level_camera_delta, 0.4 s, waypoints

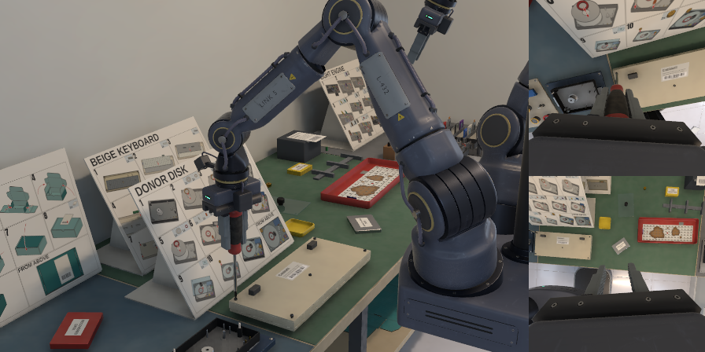R 344 291 1617, -36 92 16, 40 -1 92, 38. L -74 584 1248, 0 100 1, 77 0 63, 29. Base. Camera 754, -1 34 94, 100 2 0

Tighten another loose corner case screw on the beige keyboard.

R500500500500500500500 L500500500500388499471 B500500500
